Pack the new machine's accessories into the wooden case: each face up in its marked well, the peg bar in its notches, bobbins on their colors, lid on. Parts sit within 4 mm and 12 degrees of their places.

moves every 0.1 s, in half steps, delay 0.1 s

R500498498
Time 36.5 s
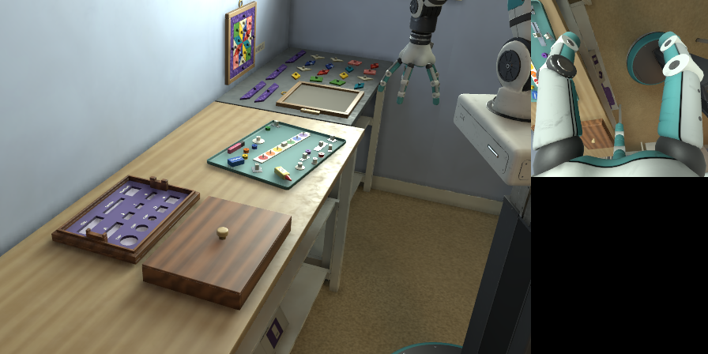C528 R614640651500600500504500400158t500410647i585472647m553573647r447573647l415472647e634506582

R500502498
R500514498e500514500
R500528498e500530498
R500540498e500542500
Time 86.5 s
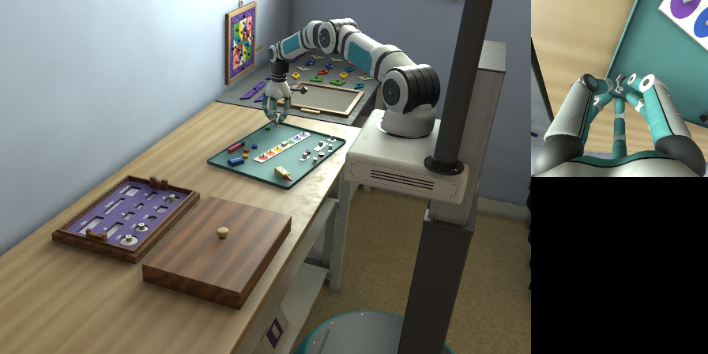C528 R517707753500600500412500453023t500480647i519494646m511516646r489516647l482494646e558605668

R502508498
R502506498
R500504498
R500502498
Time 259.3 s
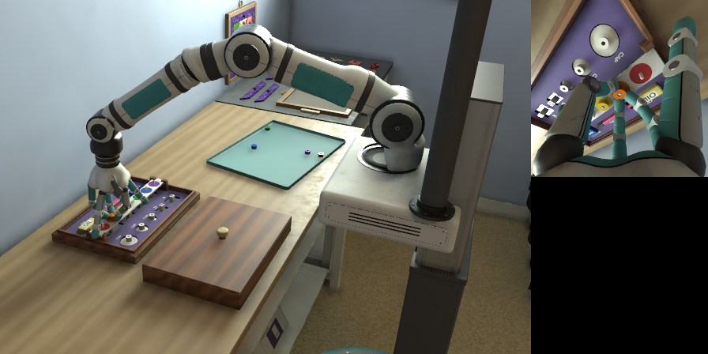C528 R405700562499600500412499547016t500484646i600467640m509513646r491513646l404469642e494585551

Rm500501500
Rm500501500r499501500l503501502
Rt500499500m500501500l501500501
Rt500497500i502499498m502502500r498503500l499500500
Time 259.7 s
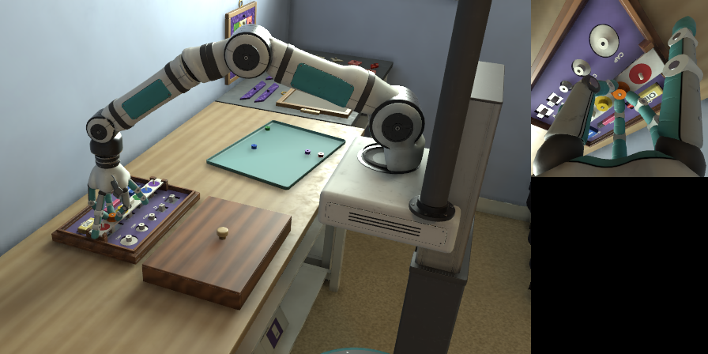C528 R405700562498600500412499547019t500483646i600467640m510515647r490514647l406469643e494585551

Rl497499499
Ri505498496r499502500l492498495
Rt500499500i508498494r499501500l493498495
Ri509497493l489496491
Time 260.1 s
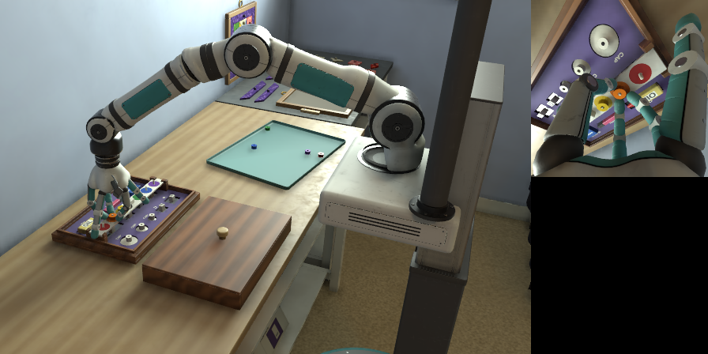C528 R405700562498600500412499547024t500480646i603466637m512516647r488517647l402468641e494585551

Ri507498494l492497494
Ri505499496
Ri502499498l490497491
Ri502499498l493498493
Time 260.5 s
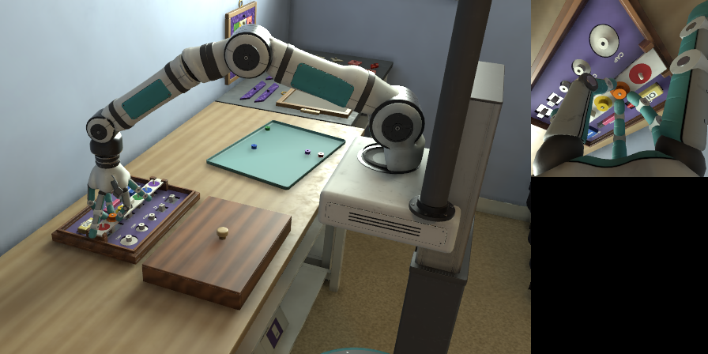C528 R405700562498600500412499547025t500480646i611464631m512516647r488517647l394465636e494585551

R502496500l493498494
R502488500i501500499l494498494
R505478505l496499496
R514468518500504500500l496499497
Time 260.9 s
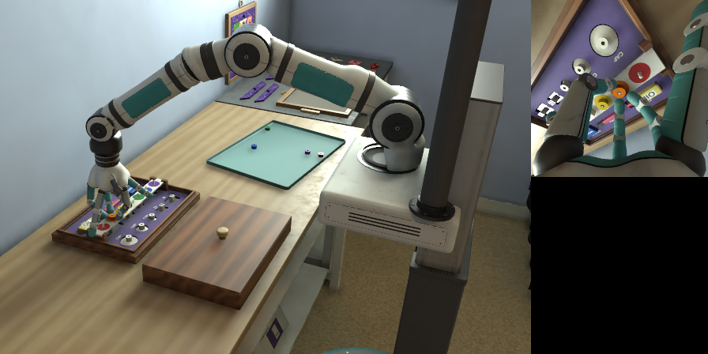C528 R405699562498600500412498547025t500480646i612463630m512516647r488517647l390464631e494585551

R524464533500510500500t500498500m501501500r499501500
R539468556500516500500l497499497
R552476578500520500500t500499500
R562484593500526500500
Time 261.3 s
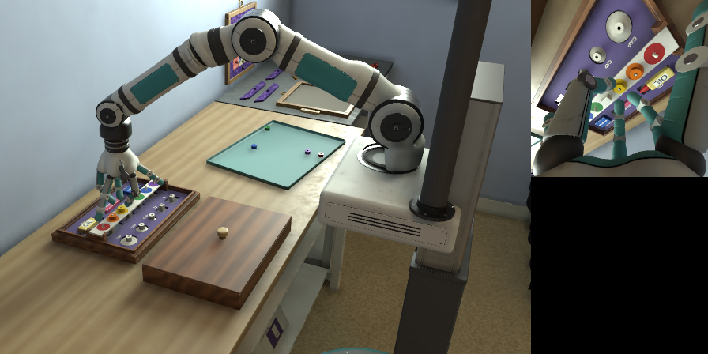C528 R411692572498600501416498555028t500478646i613463629m513517647r487518647l387463629e497577554

R567488600500528498500
R571492604500528498500
R571496604500530500500
R571498604500530500500
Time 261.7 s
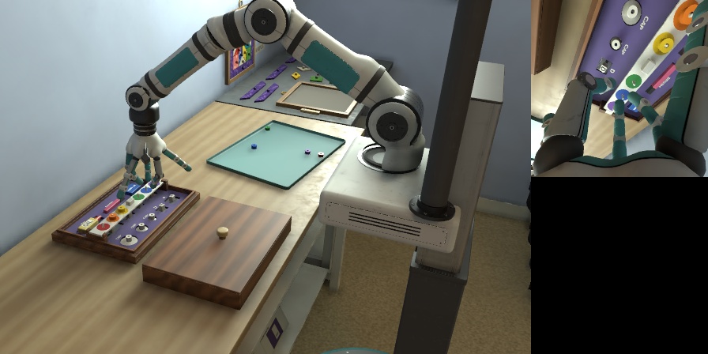C528 R426691594499600501430499571028t500478646i613463629m513517647r487518647l387463629e504569564

R571500604500530498500
R570502606500528498500
R571504604500528500500
R571506604500530500500
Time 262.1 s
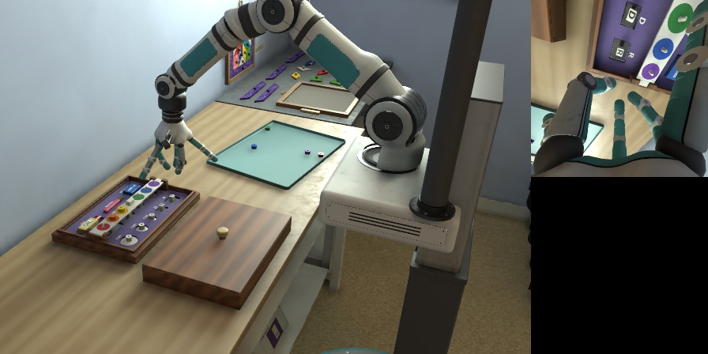C528 R441691617499600500447499585028t500478646i613463629m513517647r487518647l387463629e511567576

R571506604500530500500
R569506604500528498500
R569508604502528498500
R569510602502530500500
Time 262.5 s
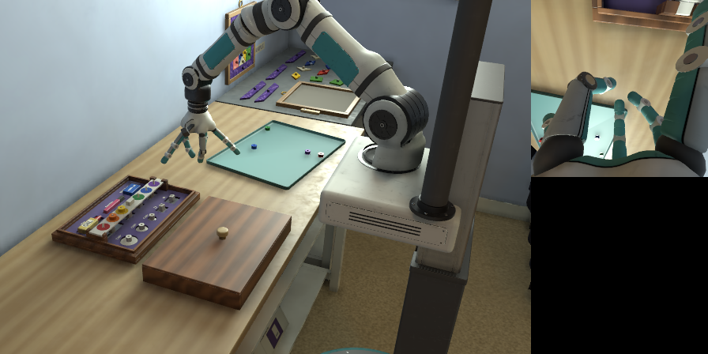C528 R456693640500600500468500595028t500478646i613463629m513517647r487518647l387463629e518568587

R569510602500530500500
R571512602500528500500
R569514604502528500500
R569514602502530498500
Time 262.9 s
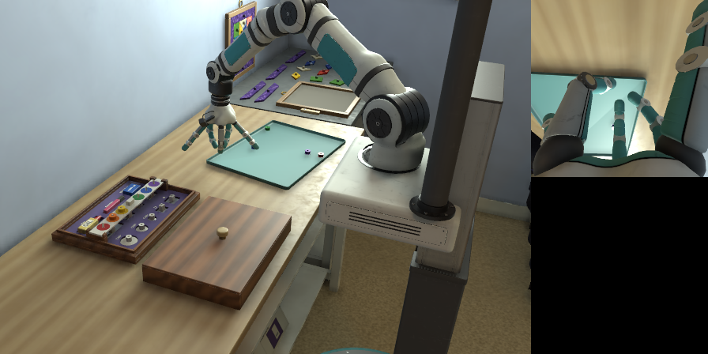C528 R471696663499600500490500599028t500478646i613463629m513517647r487518647l387463629e525573599

R569516602500528498500
R567518600500528500500
R566522596502528500500
R557522584502524500500
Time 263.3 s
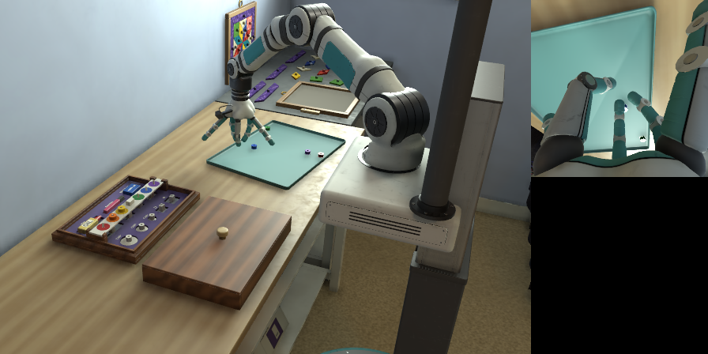C528 R486700686500600500512500599028t500478646i613463629m513517647r487518647l387463629e531584610

R549520569502520500500
R535520551502516500500
R526518534502510500500
R514514518502506500500
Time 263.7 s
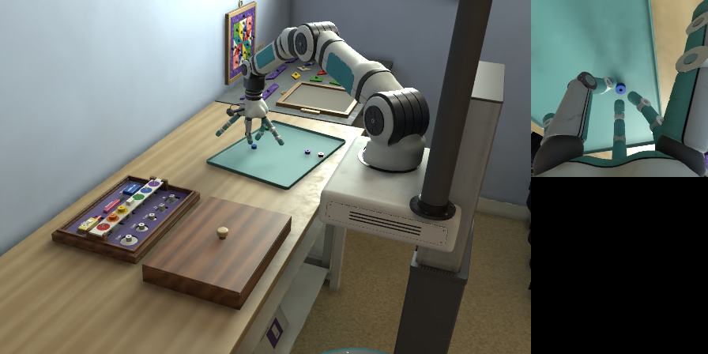C528 R495705700500600500526500597028t500478646i613463629m513517647r487518647l387463629e536597618

R507510509
hold
R502500498500500500500
hold
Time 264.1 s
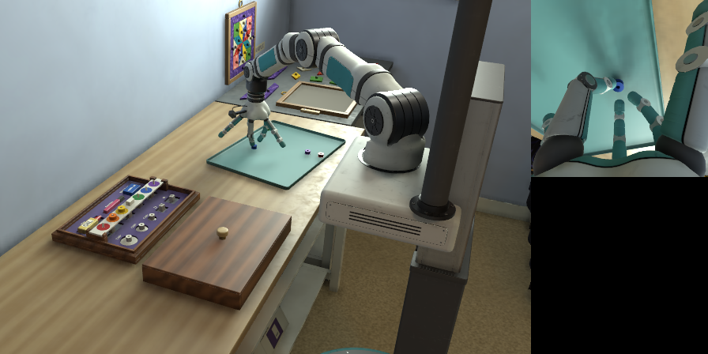C528 R497707702500600500528500596028t500478646i613463629m513517647r487518647l387463629e537601619

hold
hold
hold
R499496494
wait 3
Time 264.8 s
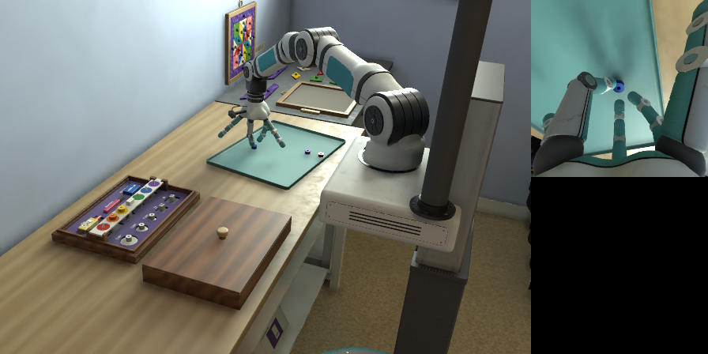C528 R496707702500600500528500596028t500478646i613463629m513517647r487518647l387463629e537601619

R501504496
R501510496
R501514496
R502512498
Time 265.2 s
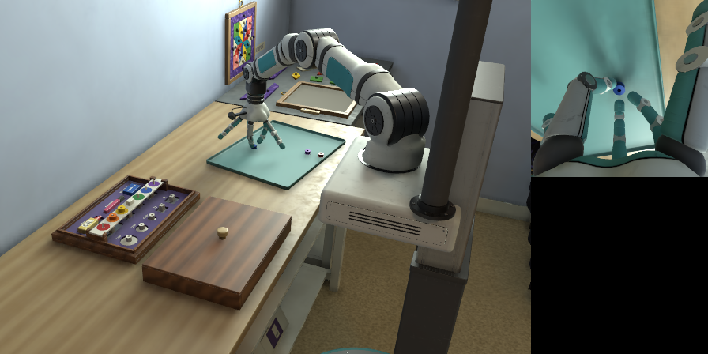C528 R496709702500600500528500596028t500478646i613463629m513517647r487518647l387463629e537601619

R502510498
R500508498
hold
R501498496
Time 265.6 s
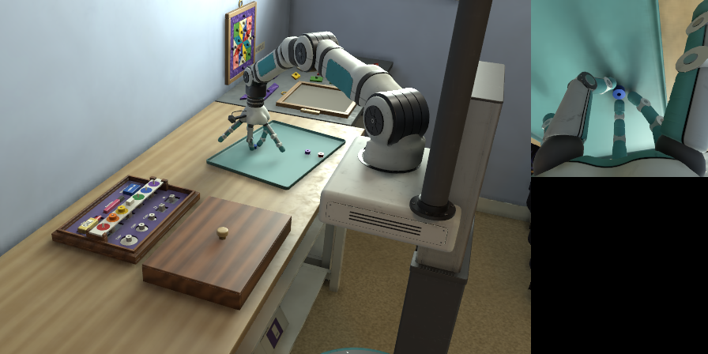C528 R496712702500600500528500596028t500478646i613463629m513517647r487518647l387463629e537604620

Rt500501500m499499500r501499500
Rt500505500m497496500r503496500
hold
Rt500505500m497496500r503496500
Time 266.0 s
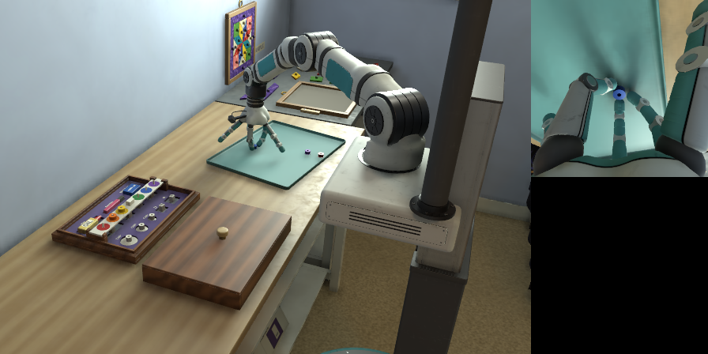C528 R496712702500600500528500596023t500481647i613463629m512515647r488516647l387463629e537603620

Rt500505500m496496500r503496500
Rt500501500m496495500r502497500
Rt500503498i499500501m498497498r502497498l502500501
Rt500508495i495501504m496494495r505494495l505502505
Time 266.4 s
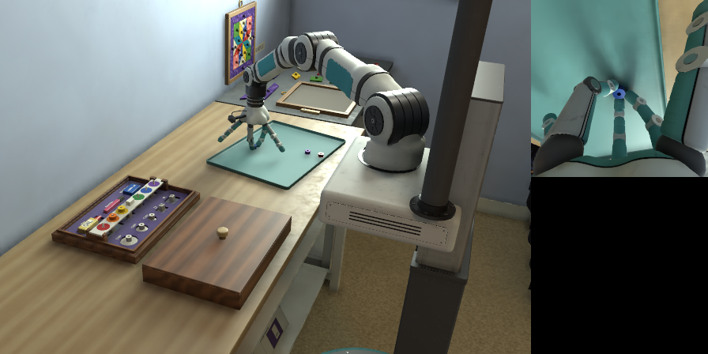C528 R496712702500600500528500596017t500483648i613463629m509513648r490514648l387463629e537603620

Rt500512493i494502505m494493494r506492494l506502505
Ri494502505r506493495l506502505
Ri494502505l506502505
Ri494502505m495493495l506502505
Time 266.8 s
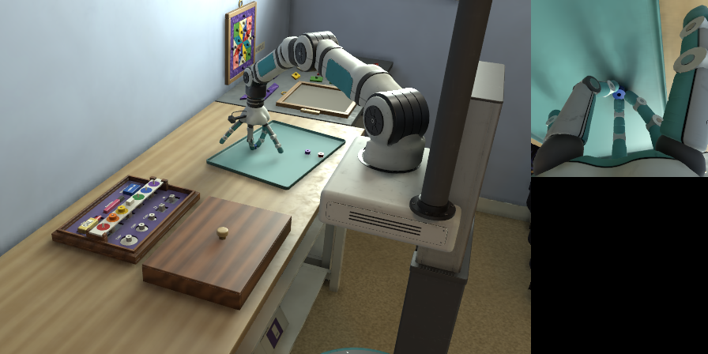C528 R496712702500600500528500596015t500484646i607465634m509512647r490513646l394465635e537603620

Rt500510495i494502504l506502504
R500496498i494502504l506502504
R499486494500498500500i494502504l506502504
R494476487500496500500i493502504l507502504
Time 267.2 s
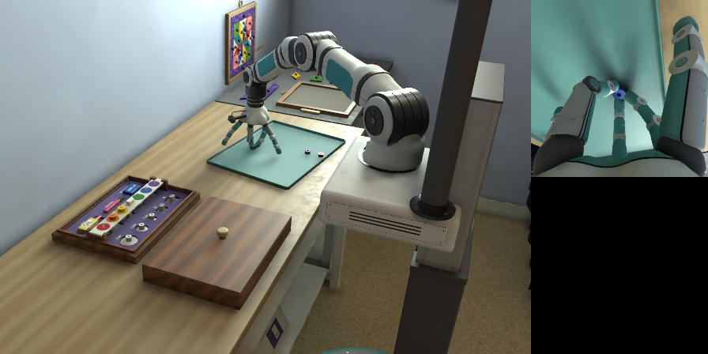C528 R496712701500600500527500596015t500484646i599468640m509512646r490513646l401468640e537603620

R482468471502494500500
R468464455502490500500
R454462437500486500500i496502502l504501502
R446464424498482500500
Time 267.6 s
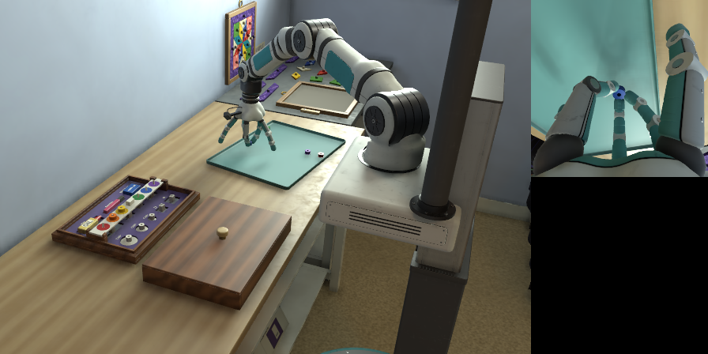C528 R491705694500600501521499598015t500484646i593469643m509512646r490513646l407470643e535594616

R435468412500480500500i496501502l504501502
R430470406500478500500
R428472403498478500500
R429476401498478500500
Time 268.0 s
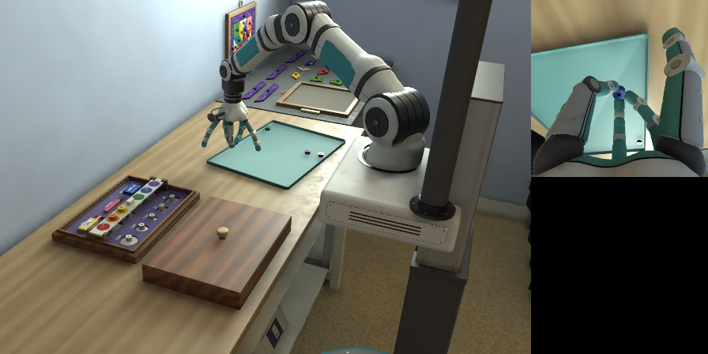C528 R476699675500600501506499600015t500484646i589471645m509512646r490513646l411471645e528582607

R429478401500476500500
R429480401500476500500
R428482403498478500500
R428486403498478500500
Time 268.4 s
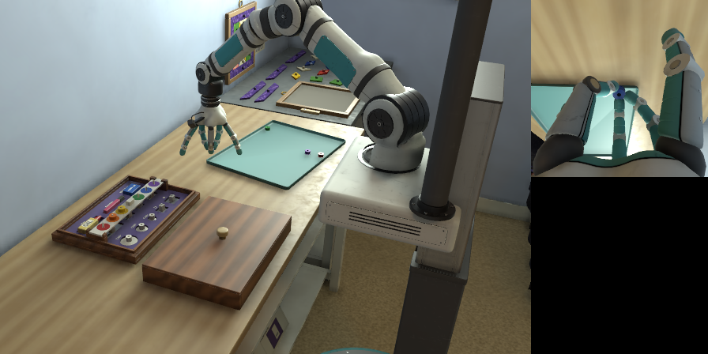C528 R460694654500600501488499599015t500484646i589471645m509512646r490513646l411471645e521574596

R429488401500476502500
R427488401500476502500
R426490403498478500500
R428494403498478500500
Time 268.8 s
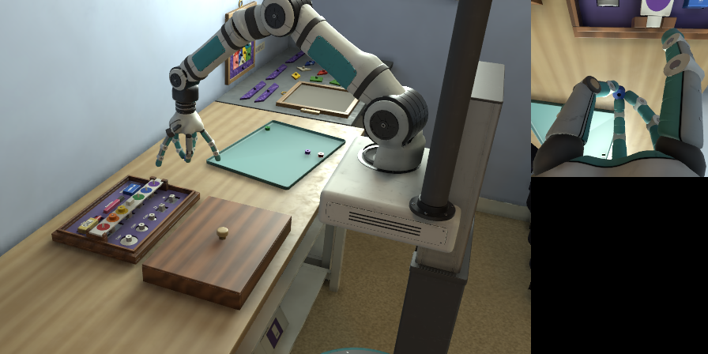C528 R444692632500600501470499596015t500484646i589471645m509512646r490513646l411471645e514571585

R430496404500476500500
R432500406500478500500
R440504419500480502500
R451506433498484502500
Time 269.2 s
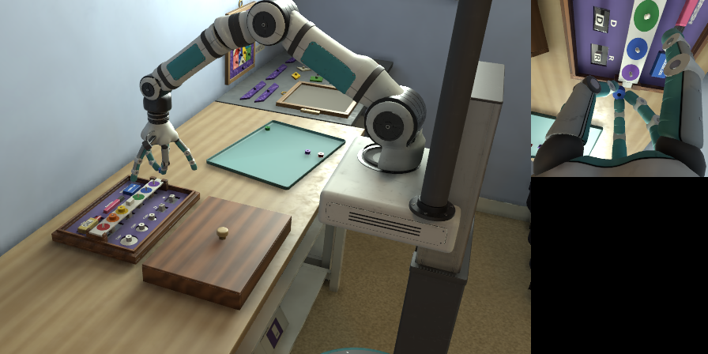C528 R428692611500600501455499589015t500484646i589471645m509512646r490513646l411471645e506574575

R464510451498488502500
R476512467500492500500
R488512482500496500500
R495510491500498502500
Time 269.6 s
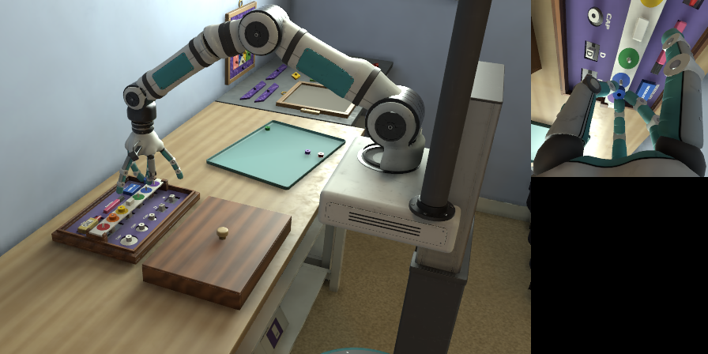C528 R420695601501600501447500585015t500484646i589471645m509512646r490513646l411471645e502578570

hold
R502500500
hold
hold
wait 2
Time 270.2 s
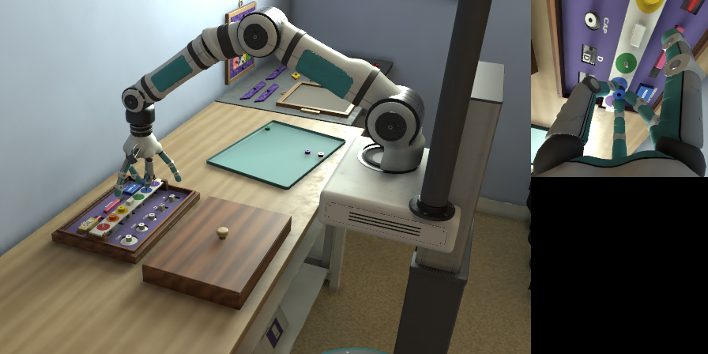C528 R420696601500600500447500585015t500484646i589471645m509512646r490513646l411471645e501579570

R504498503
R505500505
hold
hold
hold
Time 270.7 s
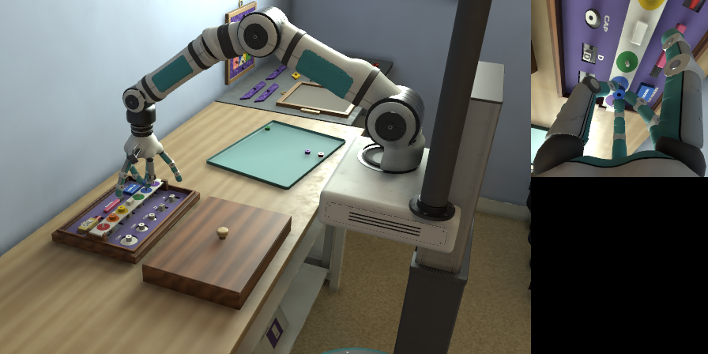C528 R420696601500600500447500585015t500484646i589471645m509512646r490513646l411471645e501579570

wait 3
R500498500
R500500498498500498500
R502508498
R502514500
R502514500
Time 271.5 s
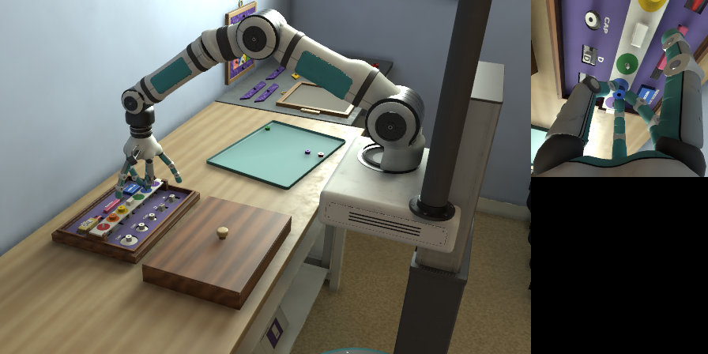C528 R420698601501600500447501585015t500484646i589471645m509512646r490513646l411471645e500580570

R502512500
hold
hold
hold
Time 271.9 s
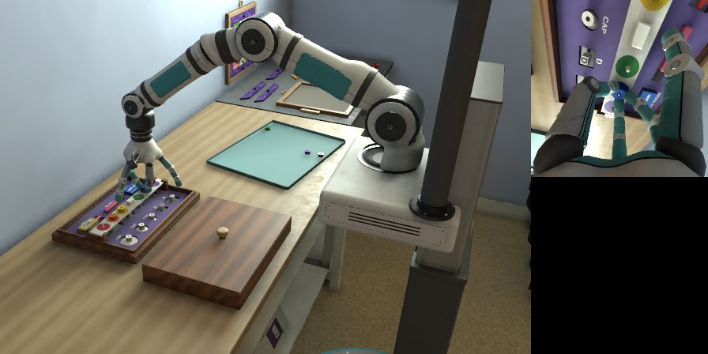C528 R420700601501600500447501585015t500484646i589471645m509512646r490513646l411471645e500582570

Rt500505497m497497498r503496498
Rt500501500m500499500r500499500
Rt500499500m500501500r500501500
Rm500501500r500501500
Rt500499499m500501499r500501499
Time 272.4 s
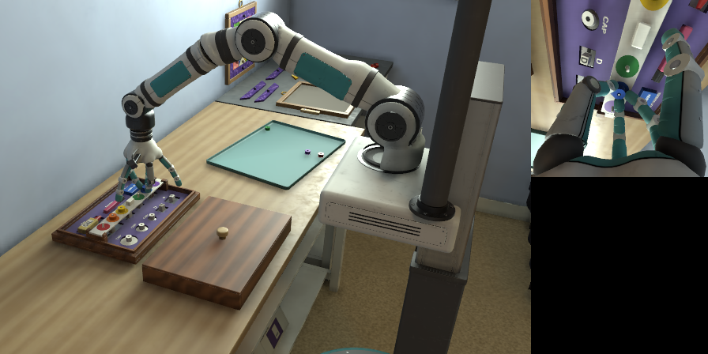C528 R420700601501600500447501585018t500483647i589471645m510513647r490514647l411471645e500582570

Rm501501499r499501499
Rt500497500m502502500r498503500
Rr498502500
Ri509497495m501502500l491497495
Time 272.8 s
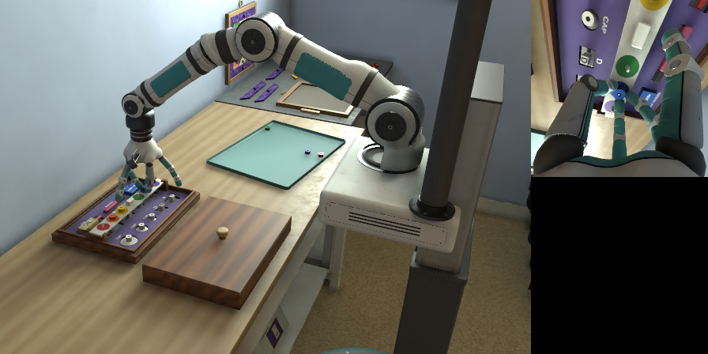C528 R420700601501600500447501585021t500481646i589471645m511515646r489515646l411471645e500582570

Ri513496492l487496492
Ri516495490l484495490
Ri513496491l487496491
Ri510497492l490497492
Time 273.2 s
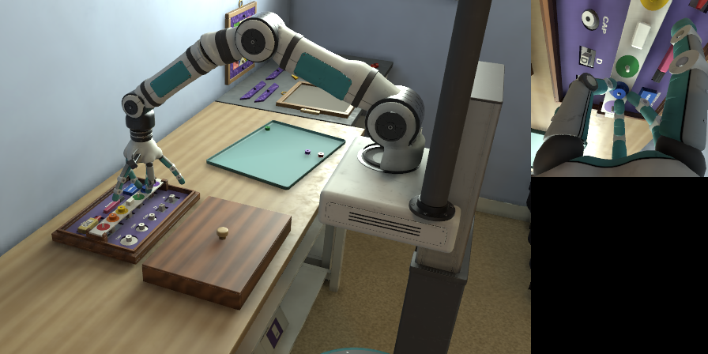C528 R420700601501600500447501585025t500480646i601467639m512516646r487517646l399467638e500582570

Ri507498494l493498494
hold
R502494500i503499498
R502484500
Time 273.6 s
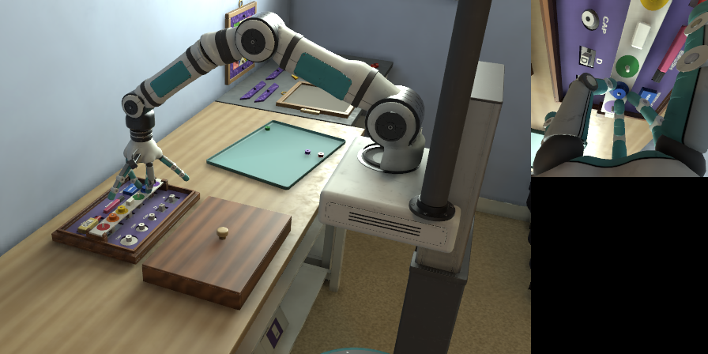C528 R420700601501600500447501585025t500480646i611464630m512516646r487517646l389464630e500582570

R511474508l499500499
R528466518500504500500
R550466533500510500500t500498500m501501500r500501500
R574474546500512500500
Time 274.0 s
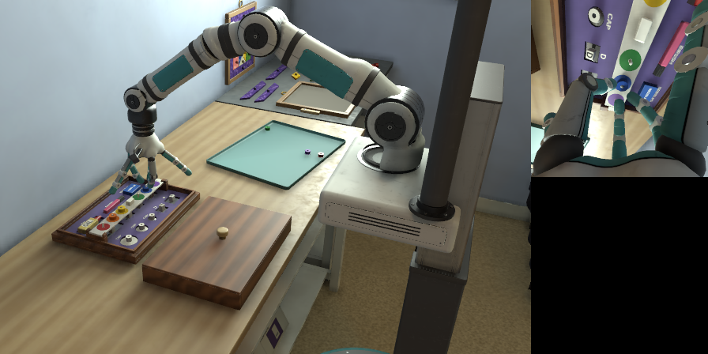C528 R422695603501600500448501585025t500480646i613463629m512516646r487517646l388464629e502578571

R593482559500516500500t500499500
R604488569500518500500
R609494571500520500500
R611498572500520500500
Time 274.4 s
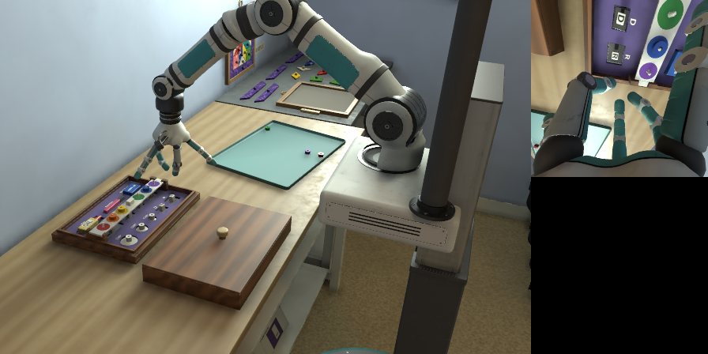C528 R441691615500600500458500591027t500478646i613463629m513517646r487517646l387464629e512566576

R611500572500518500500
R611504572500518498500
R609506571500520498500
R609506571502520500500
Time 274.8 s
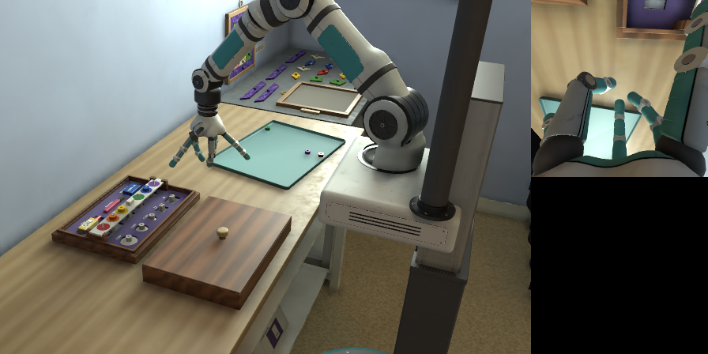C528 R465692631500600499472501596027t500478646i613463629m513517646r487517646l387464629e523560584

R610506569502520500500
R610510569500520498500
R609512571500518498500
R609512571500518498500
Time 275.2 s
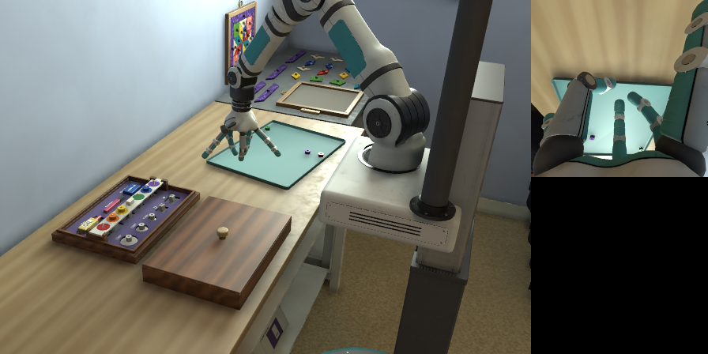C528 R489694646500600500487500599027t500478646i613463629m513517646r487517646l387464629e534558592

R610512569500520500500
R610512569502520500500
R610514569502518498500
R608516569502518498500
